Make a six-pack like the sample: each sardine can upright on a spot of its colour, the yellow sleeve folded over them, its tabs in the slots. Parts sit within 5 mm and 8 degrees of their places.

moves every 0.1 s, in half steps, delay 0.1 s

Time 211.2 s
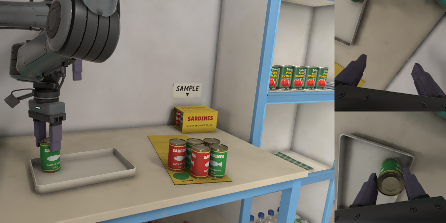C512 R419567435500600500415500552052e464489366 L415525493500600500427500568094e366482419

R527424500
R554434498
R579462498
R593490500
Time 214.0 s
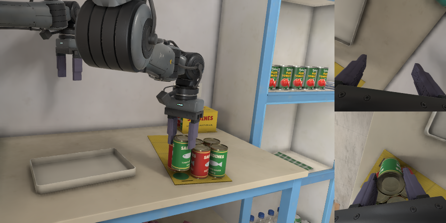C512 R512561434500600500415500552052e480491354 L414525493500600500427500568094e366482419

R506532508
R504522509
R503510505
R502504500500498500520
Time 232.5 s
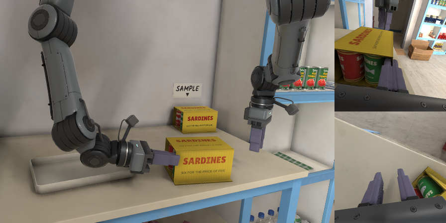C512 R571566454500600500448500415032e552467380 L510567428596516525524503403002e423486439

hold
hold
hold
hold
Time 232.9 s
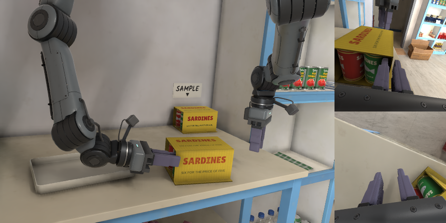C512 R571566454500600500448500415032e552467380 L510568428596516524524503403012e423486439

hold
L500500502
hold
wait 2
L486500497
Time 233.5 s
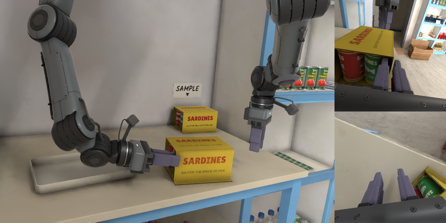C512 R571566454500600500448500415032e552467380 L510568428596516524524503403012e423486439

L467500492
R498500500 L442496486
L425488480500500498533
L423478479
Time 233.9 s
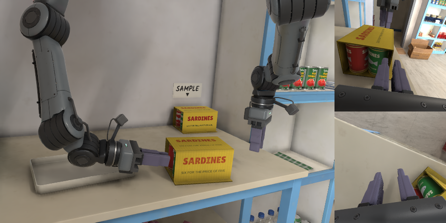C512 R571566454500600500448500415032e552467380 L501567426596516524524503403012e418486439

L436472483500500500500
L463482493
hold
hold
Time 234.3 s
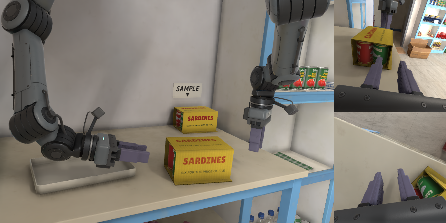C512 R571566454500600500448500415032e552467380 L489563423596517524524503403040e407483439

hold
hold
hold
hold
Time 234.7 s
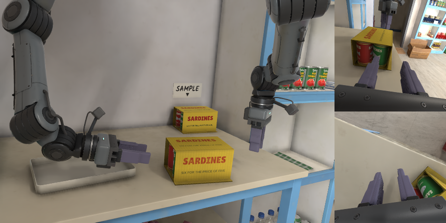C512 R571566454500600500448500415032e552467380 L489563423596516524524502403045e407483439

hold
hold
hold
hold
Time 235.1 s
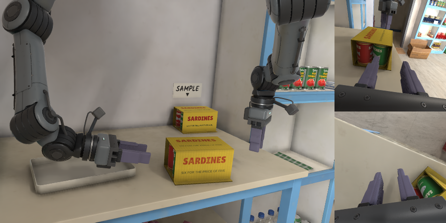C512 R571566454500600500448500415032e552467380 L489563423596516524524502403045e407483439

hold
hold
hold
hold
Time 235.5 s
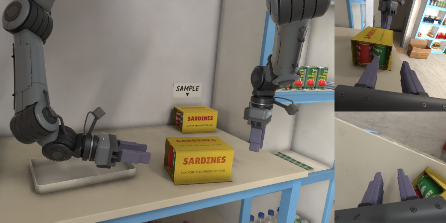C512 R571566454500600500448500415032e552467380 L489563423596516524524502403045e407483439

done
